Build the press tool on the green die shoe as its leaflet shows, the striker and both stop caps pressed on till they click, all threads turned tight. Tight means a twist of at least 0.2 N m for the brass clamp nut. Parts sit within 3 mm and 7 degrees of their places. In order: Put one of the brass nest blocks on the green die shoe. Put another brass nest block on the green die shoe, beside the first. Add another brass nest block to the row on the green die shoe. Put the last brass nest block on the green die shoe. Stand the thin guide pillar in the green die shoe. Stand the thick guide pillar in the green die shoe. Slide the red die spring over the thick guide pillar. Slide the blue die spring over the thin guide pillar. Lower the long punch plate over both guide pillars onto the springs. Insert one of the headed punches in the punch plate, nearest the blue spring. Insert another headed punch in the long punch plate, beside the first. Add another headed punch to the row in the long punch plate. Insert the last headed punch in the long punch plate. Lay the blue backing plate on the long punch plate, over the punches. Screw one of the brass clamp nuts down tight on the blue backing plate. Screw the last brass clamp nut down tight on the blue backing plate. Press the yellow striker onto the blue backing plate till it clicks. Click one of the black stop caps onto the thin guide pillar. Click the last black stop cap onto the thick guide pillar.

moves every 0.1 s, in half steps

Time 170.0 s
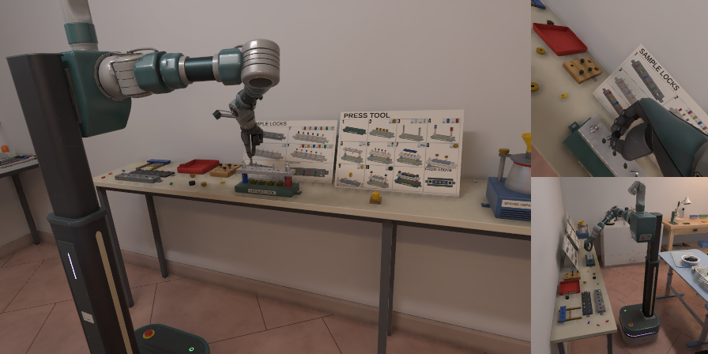C518 R482572559500600500518500598008t515533624i524555626m506556625r490542556l478541551e499492462

R496510498500500500500
hold
hold
hold
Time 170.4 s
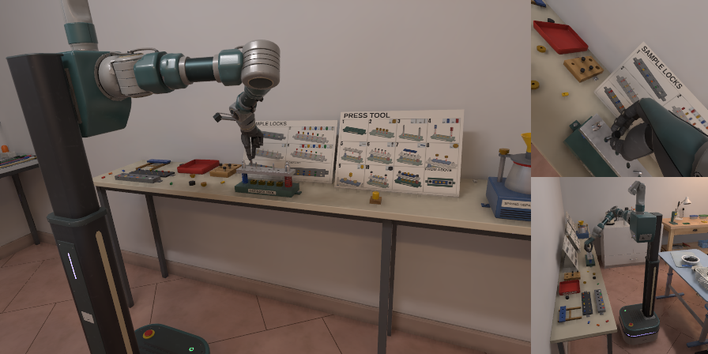C518 R482574559500600500518500598008t515533624i524555626m506556625r490542556l478541551e499493462

R500500500498500504500
R504502499494500512500
R504504499493500513500
R500506500
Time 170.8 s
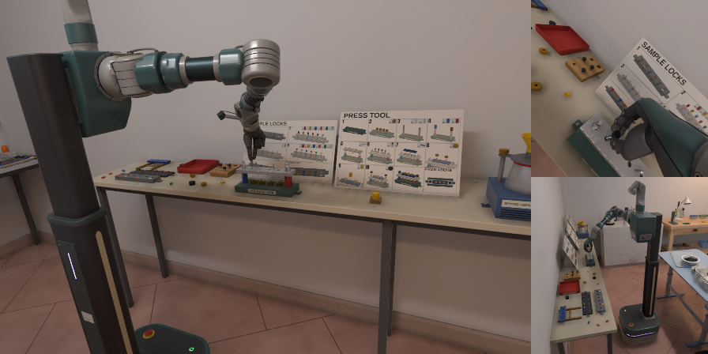C518 R483575559494600497518504598008t515533624i524555626m506556625r490542556l478541551e499492463

R496508498
R496510498500500500500i498491497m500495498r500501500
R496508498
R497508500
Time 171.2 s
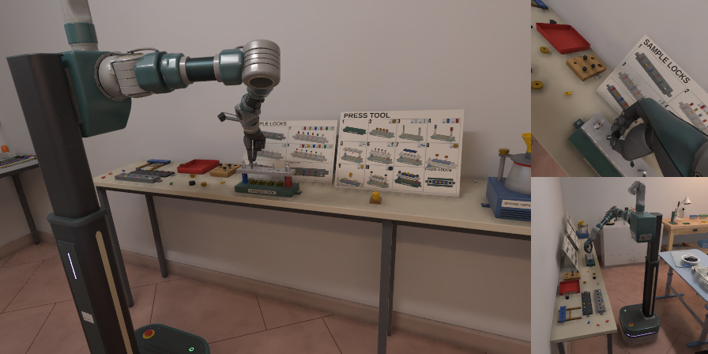C518 R482577559493600496518505598008t515533624i524555626m506557625r490543556l478541551e500493464

R497508500
R497498500
hold
hold
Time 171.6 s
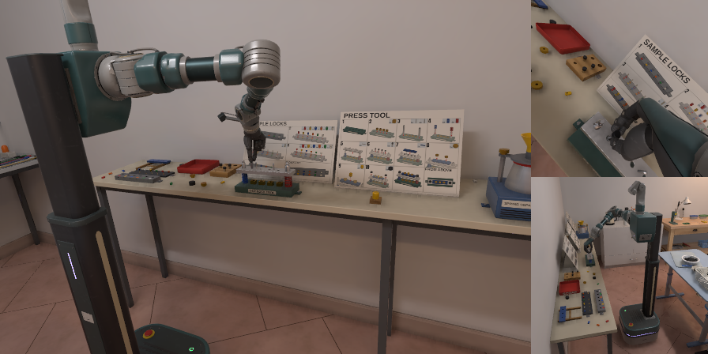C518 R483577559493600496518505598008t515533624i524555626m506557625r490543556l478541551e500493464

hold
R496498498
hold
hold
R497494500
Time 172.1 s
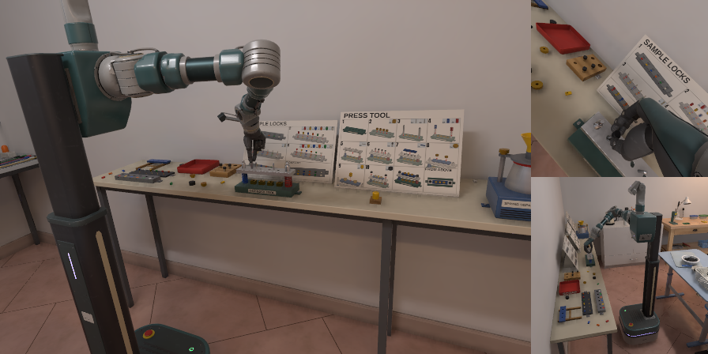C518 R482577559493600496518505598008t515533624i524555626m506557625r490543556l478541551e500493464

R497488500
R497486500
hold
hold
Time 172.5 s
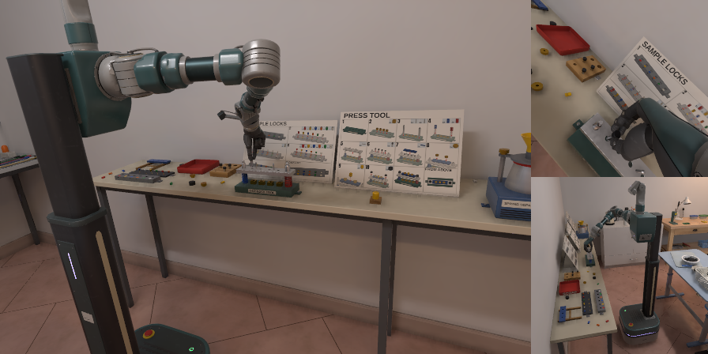C518 R482575559493600496518505598008t515533624i524555626m506557625r490543556l478541551e500492463

hold
hold
R496500498506500498500
R496502498508500497500
R496504495
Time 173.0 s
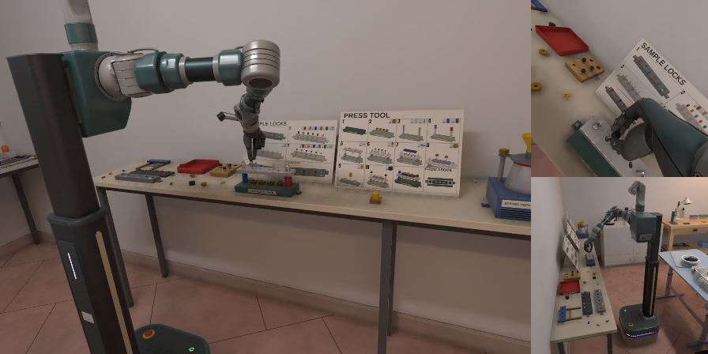C518 R482576559494600500518501598008t515533624i524555626m506557625r490543556l478541551e499493462

R496504498
R497506500
R497506500
R497508500
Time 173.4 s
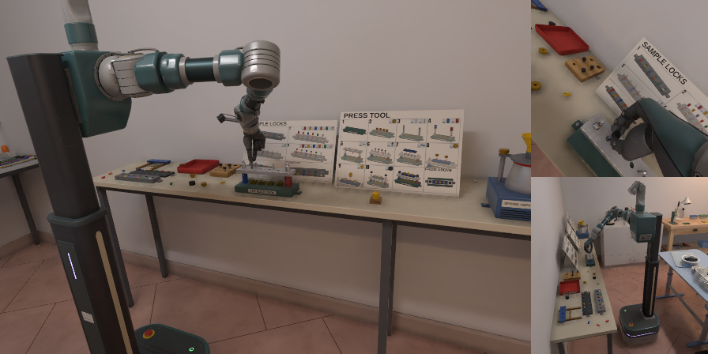C518 R482577559494600500518501598008t515533624i524555626m506557625r490543556l478541551e499493462

R497508500
R497510500i498490496m500495498
R496510498
R496510498
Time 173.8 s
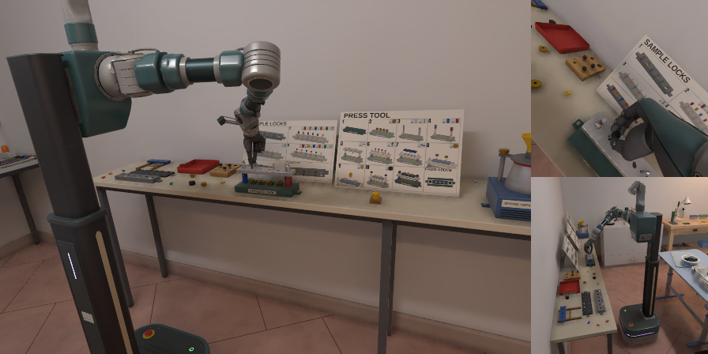C518 R482579559494600500518501598008t515533624i524554626m507557625r490543556l478541551e500494463

R497510500
R497510500
R497510500
R497510500
